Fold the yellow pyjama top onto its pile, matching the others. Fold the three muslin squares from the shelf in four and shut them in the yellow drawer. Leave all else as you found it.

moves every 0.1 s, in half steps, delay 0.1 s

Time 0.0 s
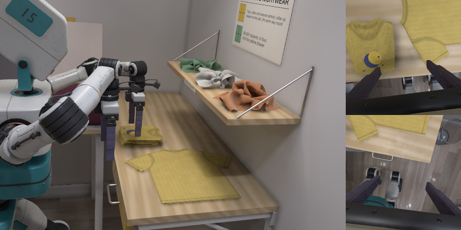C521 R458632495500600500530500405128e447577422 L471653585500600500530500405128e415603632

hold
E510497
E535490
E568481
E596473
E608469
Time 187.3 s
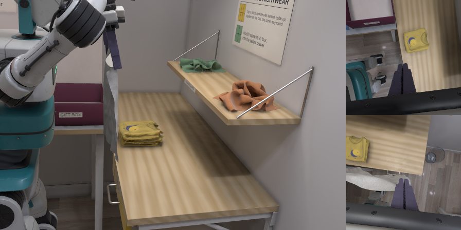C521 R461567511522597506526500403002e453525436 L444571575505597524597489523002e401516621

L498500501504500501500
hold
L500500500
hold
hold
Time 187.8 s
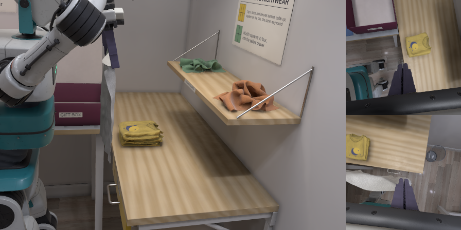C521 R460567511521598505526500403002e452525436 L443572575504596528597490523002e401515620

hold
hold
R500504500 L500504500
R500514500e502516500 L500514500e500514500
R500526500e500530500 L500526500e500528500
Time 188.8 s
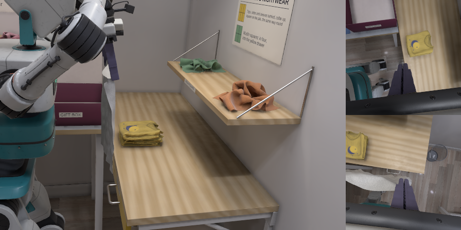C521 R460580511521598505526500403002e453538436 L443585575504596528597490523002e401528620

R500538500e500540500 L500540500e500540500
R500540502e500540500 L500540500e500540500
R500542500e500540500 L500540500e500540500
R500538500e498540500 L500538500e500540500
R500538500e498540500 L500540500e500540500
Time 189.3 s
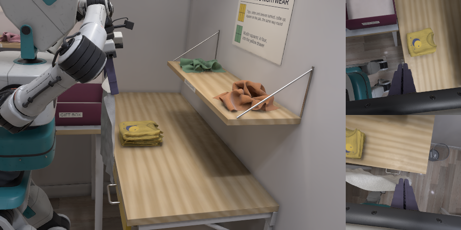C521 R460591511521598505526500403002e453549436 L443595575504596528597490523002e401539620

R500540500e500542500 L500540500e500540500
R500540500e500542500 L500540500e500540500
R500540500e500540500 L500540500e500540500
R500540500e500540500 L500540500e500540500
R500540500e500540500 L500540500e500540500
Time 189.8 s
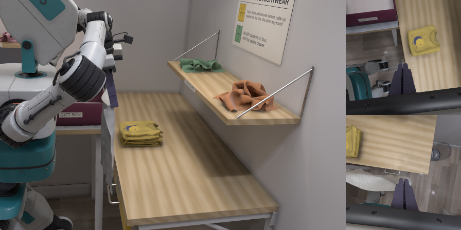C521 R460602511521598505526500403002e453560436 L443607575504596528597490523002e401550620

R500540500e500540500 L500540500e500540500
R500538500e500540500 L500538500e500540500
R500534500e498538500 L500534500e499540498
R500526500e496536501 L500526500e497538497
R500516500e498522501 L500516500e499524498
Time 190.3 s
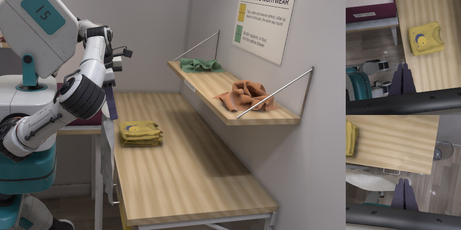C521 R461612511521598505526500403002e453571436 L443617575504596528597490523002e401561620

hold
hold
hold
hold
hold
hold
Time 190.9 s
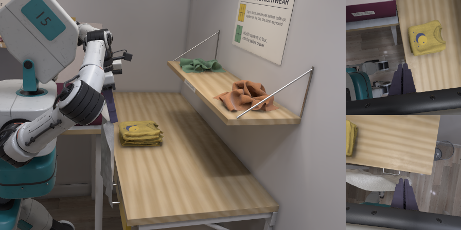C521 R461614511521598505526500403002e453572436 L443618575504596528597490523002e401561620

R519508505500500498500 L521506505501500496500
R541514510501500496500 L543514511502502492500
R552518513501500494500 L550518513502502492500
R552520515501500494500 L550518513502502492500
R552520515503500495500 L552518513502504492500
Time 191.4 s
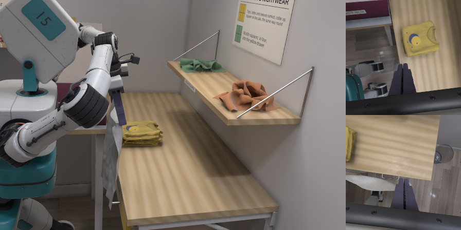C521 R470617514524597506526500403002e456574438 L453621578509595529596484522002e404564620

R554522514503500495500 L554522514502504490500e513508499
R557524513502500492500 L557524513502502490500
R558526515502500490500e509510506 L558524515503502488500
R561528518502500490500 L562526516501504488500
R564530516502500490500 L564530516501504488500
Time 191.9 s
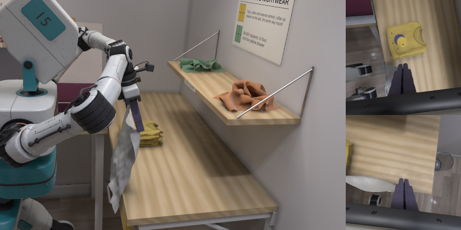C521 R484623518529595508526500403002e459578439 L467627581517593531595476519002e408566619

R566532517502500490500 L564532516503504488500
R564534516503500488500 L562532516503504488500
R560534515503500488500 L560532515503504488500
R558534515502500490500 L556532514503502488500e517512498
R556536514502500490500 L552534513503502488500e515510498
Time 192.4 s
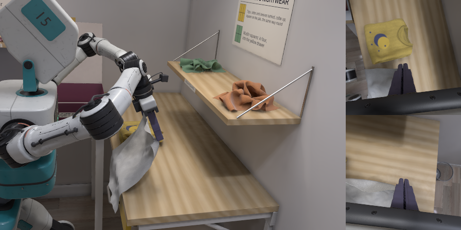C521 R503633523538592510526500403002e464584443 L485637586528590533593465515002e415572620

R552538513502500490500 L550534513503504488500
R548538512502500490500 L549536511503504488500
R546538512504500491500 L546536512503504488500
R545538511504500491500 L543536511501504488500
R543538509502500490500 L543536511501504488500
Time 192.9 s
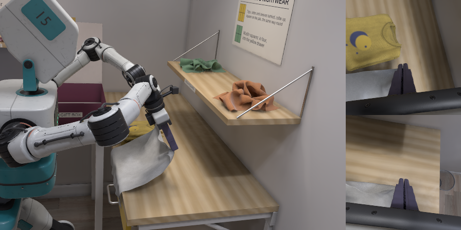C521 R517644526546588512526500403002e468590445 L498646590538586534589456511002e420577620

R541534510502500490500 L541532510503502488500
R541530510502500490500e506512508 L539528510503502488500
R539528510502500490500 L537524509502502490500
R537524509502500492500 L535522509502502492500
R535522509501500494500 L535522507501502494500
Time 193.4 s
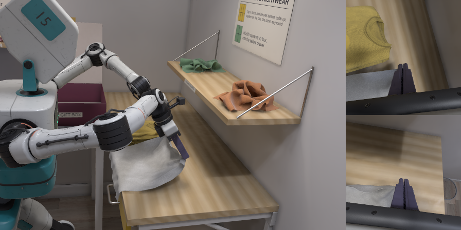C521 R527652529552584514526500403002e470594448 L509654593547581535585448508002e424583619

R533522508501500494500 L535520509501502494500
R531520508501500494500 L533518508501502494500
R531520508501500494500 L531518508501502494500
R531516508501500494500 L529516507501502494500
R529516507501500494500 L527516507501502494500
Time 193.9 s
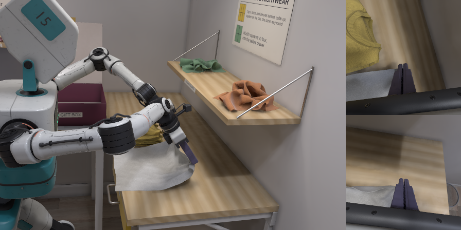C521 R535657531556582515525500403002e472598450 L517659595550579536583444507002e427586618

R527512507501500494500 L527512507501502494500e508506494
R521512505501500494500 L523510506500502494500
R514506503 L515504504
hold
hold
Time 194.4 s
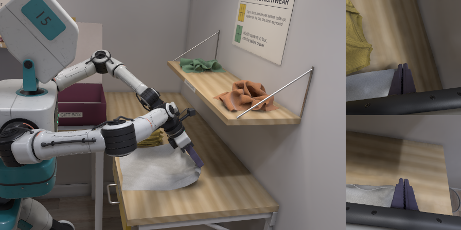C521 R541660533559579515525500403002e473600453 L523661596554576535580441505002e429589617

hold
hold
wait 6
R514500502 L504498499
R525498500 L508496500
R522496502502498500500 L508496500502500500500
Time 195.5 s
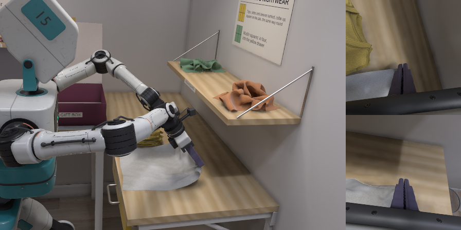C521 R542660533559579515525500403002e473600453 L523661596554576535580440505002e429589617

R513494499 L502492499
R497488497500500498500 L495484497
R485478496 L486476497
R473466493 L476466498
R463458492 L468460496
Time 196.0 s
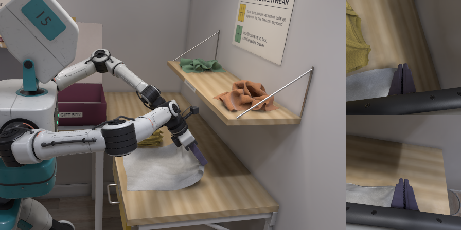C521 R543656532560578516526500403002e472598451 L522657596554576536580441505002e428586617

R455460490 L462458496
R453464490 L458464495
R451470489500500502500 L454470494
R447474488 L451474491498500501500
R441476487500500502500 L447476490
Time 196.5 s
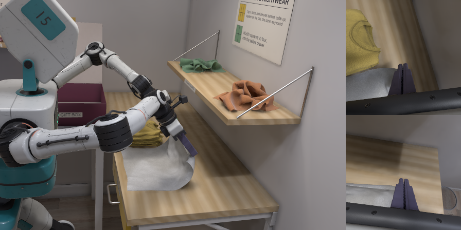C521 R532647530560578517526501404002e470594446 L512648594554576536580440505002e422580620

R437480488e483476479 L442480491e468476512
R439486488499500504500 L441486489500500502500e468478510
R441490487 L440490491497498503500e472484513
R443498489 L446498492e476488514
R447506488 L451504491498500501500
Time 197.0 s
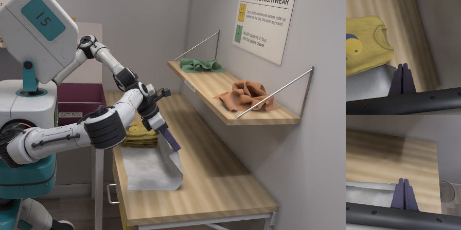C521 R515642526559579517526501404002e466589440 L496643591554577534581441506002e413575625

R451512489 L451512491498500501500
R451518491499500504500 L452516494
R453522492 L454520494498500501500
R454524492 L456522495
R457524491 L458522495498498501500
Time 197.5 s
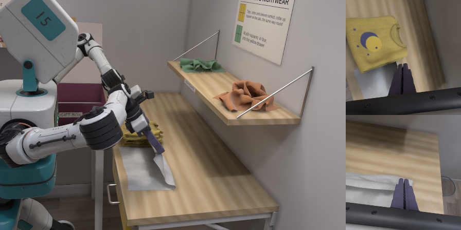C521 R500646523558580517526501404002e464588437 L482646589553578532581442507002e407574629

R461524492498500501500 L460524494498498501500
R463526492 L464524495498500501500
R464528495 L466526497498500501500e494500507
R465528493500500502500 L468528496e497500503
R467530493 L470530496498500500500e499504504
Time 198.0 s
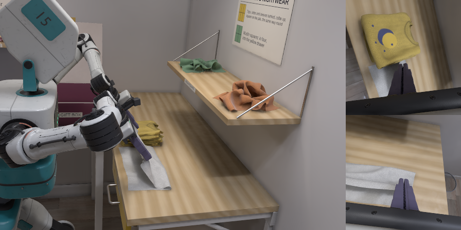C521 R490652522557580516526500404002e465589437 L472652588553579531581442509002e406575631

R469532494500500502500 L470532494496500499500
R472532495 L474532497
R477532494500502502500 L478532498498500501500
R481530495 L480530497
R485528496498500501500e506502510 L484528498498500500500
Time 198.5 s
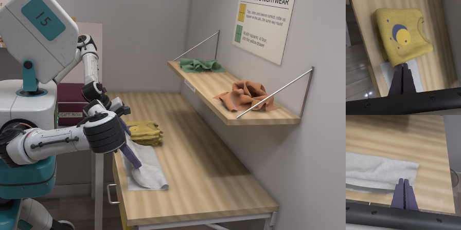C521 R482660520556581516526501403002e466591439 L465661586553579529581442510002e407577632

R486528497 L486526498
R488524497 L488526499
R488524497 L490526499
R492524498 L492524498
R496522499 L494520499
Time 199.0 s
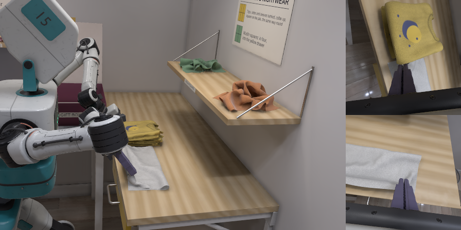C521 R478667519556582515526500403002e468593442 L461668586553579529581442511002e411580631

R498512500 L496512501
L500504502
hold
R500502498 L500500500
hold
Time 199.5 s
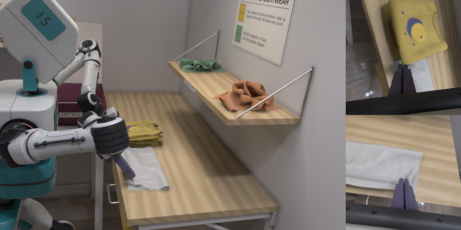C521 R478670519556582515526500403002e469594443 L460671586553579529581442511002e413581631

L500500500
R504508501 L501506502
R506518500 L505512503e505500495
R508520500 L506512501e507502496
R506516500 L504510501e505502497
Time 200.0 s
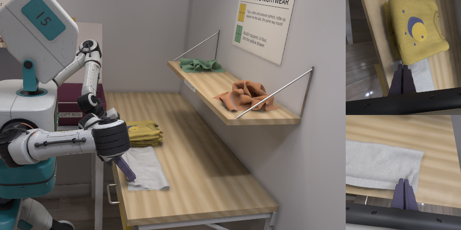C521 R479673520556582515526501403002e470596443 L461673586553579529581442511002e414581630

R505512497 L501508502e504506499
R505508497500500500508 L503504503500500500509
R504506493
R504504491500500500518 L502502500500500500520
R503502488 L500500500
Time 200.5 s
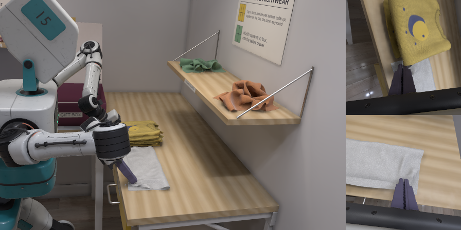C521 R480675519555582516526501404002e470598441 L462674586553580529581442510002e415582630

R503502486498500500528 L500500502500498500522
R503500488 L498498500
R503500488500500500510 L496500499
R504500491 L495500497
R504498493 L493500496500500500504
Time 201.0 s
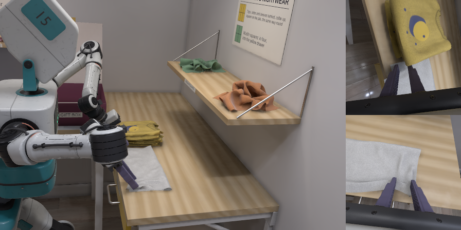C521 R481676515556582516526501404040e469599437 L461674586553580529581442511024e415582630

R501496494499500504500 L487500495497500503500
R499492498498502508500 L481500493496500507500
R498484500496502507500 L476496490496500509500
R496480499496500507500 L476492490494498509500
R498478500498500508500 L480490491494498509500
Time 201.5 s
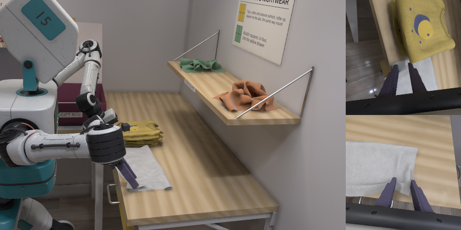C521 R480672515551585513526500403040e467596436 L456673584548584526584447514028e413581631

R500478498498500508500 L486490492496500509504
R502476499498500510500 L494486492495508511500
R504476499497500512500 L500482492497516514505
R508474500497500514500 L502476492497518514500
R513474497497500514497 L502472490497520514507
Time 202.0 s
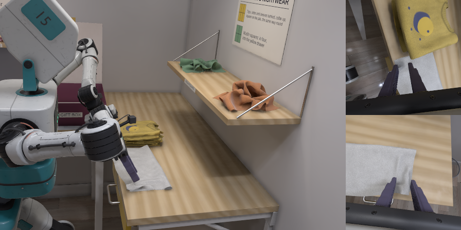C521 R481666514542590511526500403040e465593433 L454668581541589519590457508033e406580635

R517472498497500514500e491488494 L503466488496520515500e472492511
R519470497497500514500e492488498 L505462489496520515500
R523468498497500514500e496490501 L505458487497520514500
R523470498497500512500 L503460488498518514500
R515482500498500508500 L502474492500512508500
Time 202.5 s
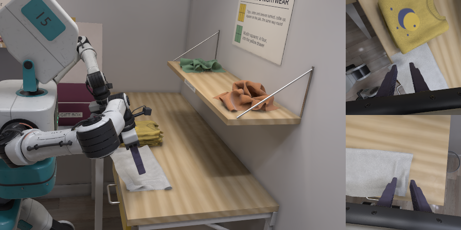C521 R487658514530595508526500403037e463591433 L455658578531595509595470492035e401579638

L501492496500504502500
L500500500
hold
hold
hold
L522508502503514505504
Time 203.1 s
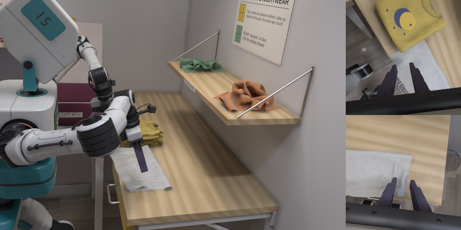C521 R487657514529595508526500403037e464591433 L455657578530595508595471490035e401579638

L545514501504528509507
L553516503505534512500
L549516502506536510509
L545516501506534510500
L543514503506534510503
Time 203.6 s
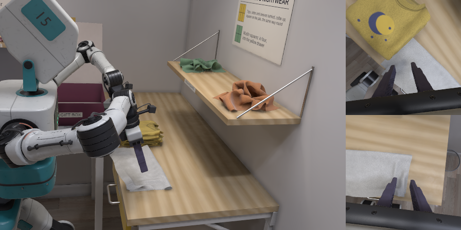C521 R487657514529595508526500403037e464591433 L468661578522597505590482461044e410584636

L541514502504534507500e526512486
L537514501504534507503
L531516502506534510500
L527516501506534510500
L522516502504532507500
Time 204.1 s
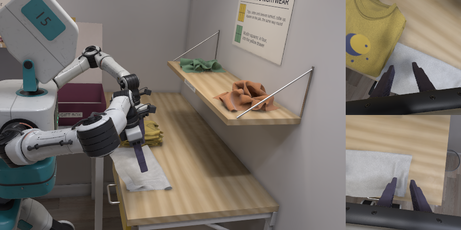C521 R487657514529595508526500403037e464591433 L477665579514599504574492433050e418589632

L518516503502530507500
L516514502500528506500
L516516502500526506500
L516516502500526506500
L515516500500526506500
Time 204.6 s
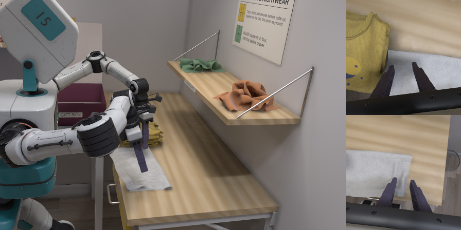C521 R487657514529595508526500403037e464591433 L482670579508600502554497416050e422593630

L510516501500526506500
L510516501500526506500
L508514500500526506500
L506514501500524506500
L504512501499518504500e505504495
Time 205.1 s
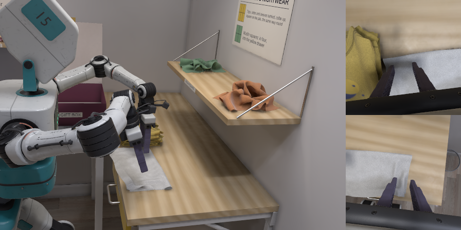C521 R487657514529595508526500403037e464591433 L484674580501600501531500405050e426598627

L502512500500512502500
L500510500
L500510500500502500500
L500510500
L500508500
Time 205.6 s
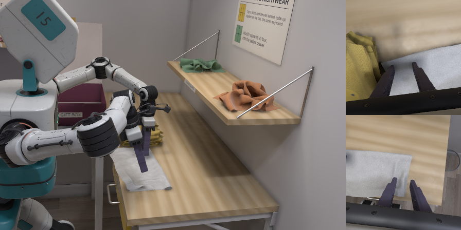C521 R487657514529595508526500403037e464591433 L484677580500600500526500403050e427599627

hold
L500502500
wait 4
L500502500
L500506500
L500506500
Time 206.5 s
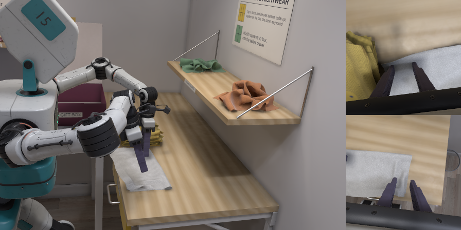C521 R487657514529595508526500403037e464591433 L484678580500600500526500403050e427599627

L500506500
hold
L500504500
R502500500
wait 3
L504504499
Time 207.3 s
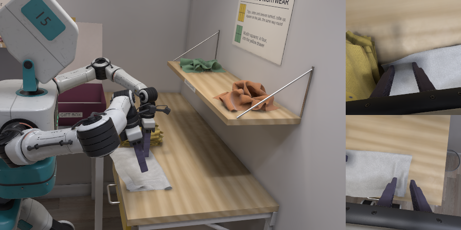C521 R488657514529595508526500403037e464591433 L484678580500600500526500403050e427599627

L509504498
L513504497
L517504496
L521504497
L524504496500500500500
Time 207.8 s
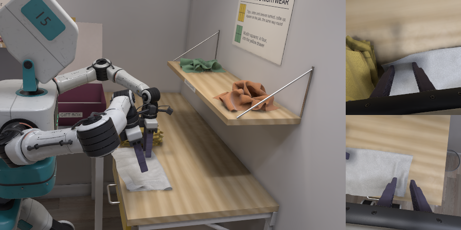C521 R488657514529595508526500403037e464591433 L488678579500600500526500403050e429600624

L524504496
L524504496
L522504495
L517504496
L513504497
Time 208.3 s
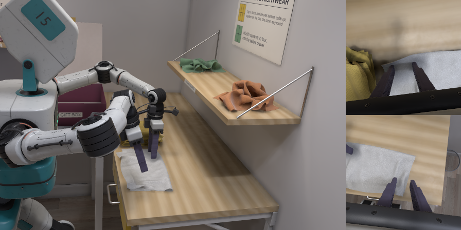C521 R488657514529595508526500403037e464591433 L493678578500600500526500403050e432601621

L508502500
L504494501
L502486500
hold
L500494500
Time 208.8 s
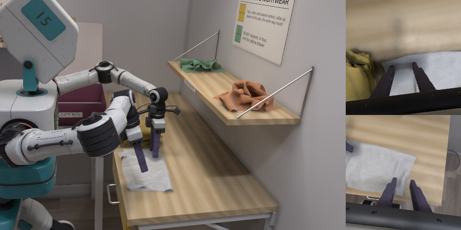C521 R488657514529595508526500403037e464591433 L495676578500600500526500403050e432601619

hold
hold
L490484498501500496497
L482466497502500490494
L476460496503500488500
L474466495503500488490
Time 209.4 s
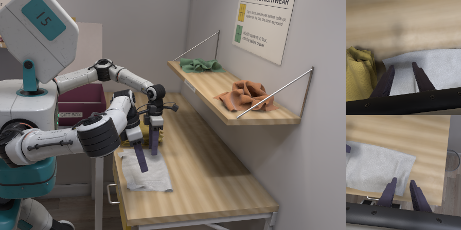C521 R488657514529595508526500403037e464591433 L492671577505600502526500403050e429596623

L474474495503500488500
L472480497503500488500
L470486494502500490500e475478518
L469490494502500490497e478480515
L466494495502500490500e477484517
